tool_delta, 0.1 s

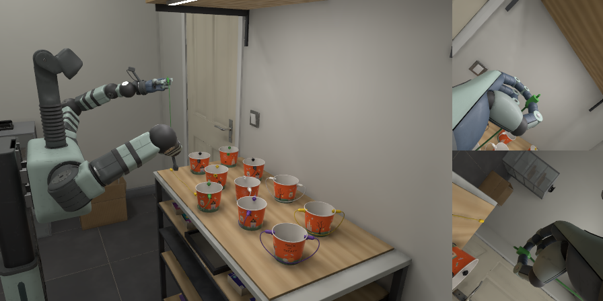R -238 495 1449, 37 33 87, -93 8 36, 1, tips 15 28 90, 16 46 91, 6 37 53, -9 36 47. L -239 176 1440, 74 -18 -65, -66 1 -75, 1, tips 16 -28 90, 17 -47 92, 5 -38 52, -9 -37 46. Base. Camera 677, 1 32 95, 100 -2 0

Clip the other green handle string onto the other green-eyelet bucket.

R500499499500500500499t501511495i502491494m500500500r500500500 L500501502500500500499t502489495i501510494m500501501r500500500 B511514500
